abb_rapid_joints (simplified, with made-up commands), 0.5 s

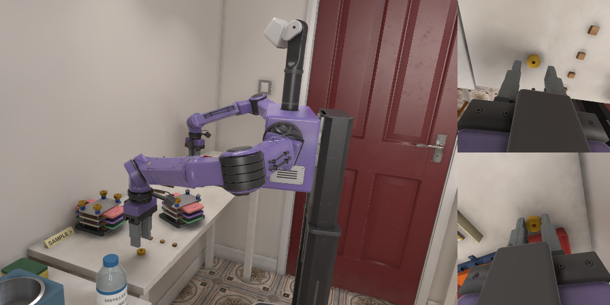R joints 116 73 47 98 -61 -84 -17, 484 -429 49, 1 0 -100, 89 -46 1, 25. L joints 104 76 63 109 -65 -90 46, 455 369 53, 0 0 -100, -24 -97 0, 40. Torso joints 738. Base. Camera 123 1192 566, 11 -96 -27, -99 -13 6
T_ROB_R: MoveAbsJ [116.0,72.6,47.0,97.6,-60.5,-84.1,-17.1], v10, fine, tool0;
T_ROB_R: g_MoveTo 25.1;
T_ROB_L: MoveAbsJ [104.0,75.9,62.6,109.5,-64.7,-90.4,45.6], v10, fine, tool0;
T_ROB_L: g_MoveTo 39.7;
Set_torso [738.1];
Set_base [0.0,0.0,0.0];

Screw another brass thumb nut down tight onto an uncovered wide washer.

T_ROB_R: MoveAbsJ [116.8,68.7,52.3,110.2,-58.9,-89.4,-38.3], v200, fine, tool0;
T_ROB_R: g_MoveTo 19.6;
T_ROB_L: MoveAbsJ [104.0,75.9,62.6,109.5,-64.7,-90.4,45.7], v10, fine, tool0;
